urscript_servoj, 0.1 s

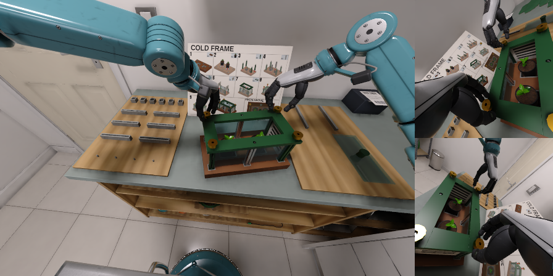R joints 87 36 -46 79 92 -90 -36, 588 -189 984, 0 1 -100, 28 96 1, 32, tips 15 24 125, 24 70 125, 6 71 125. L joints 137 27 -116 109 85 -49 59, 531 43 982, -1 0 -100, -88 48 1, 32, tips 15 -23 125, 24 -70 125, 6 -70 125. Torso joints 205. Base. Head 6 49. Camera 190 8 1256, 66 7 -75, 10 -100 0
servoj([1.5112, 0.6350, -0.8070, 1.3814, 1.6085, -1.5704, -0.6229]) # right
rq_move(170) # right
set_thumb([0.015, 0.024, 0.125]) # right
set_index([0.024, 0.070, 0.125]) # right
set_middle([0.006, 0.071, 0.125]) # right
servoj([2.3868, 0.4676, -2.0319, 1.9061, 1.4764, -0.8488, 1.0239]) # left
rq_move(170) # left
set_thumb([0.015, -0.023, 0.125]) # left
set_index([0.024, -0.070, 0.125]) # left
set_middle([0.006, -0.070, 0.125]) # left
set_torso([0.205])
set_base([0.000, 0.000, 0.0000])
set_head([0.1000, 0.8509])

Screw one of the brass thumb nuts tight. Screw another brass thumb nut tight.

servoj([1.5575, 0.5603, -0.8159, 1.2147, 1.6760, -1.6918, -0.8995]) # right
rq_move(175) # right
set_thumb([0.015, 0.026, 0.125]) # right
set_index([0.024, 0.069, 0.125]) # right
set_middle([0.007, 0.071, 0.125]) # right
servoj([2.4279, 0.3206, -2.0352, 1.9041, 1.3996, -1.1193, 1.6043]) # left
rq_move(178) # left
set_thumb([0.015, -0.026, 0.124]) # left
set_index([0.024, -0.069, 0.125]) # left
set_middle([0.006, -0.069, 0.125]) # left
set_base([0.000, 0.000, 0.0002])
set_head([0.1016, 0.8483])
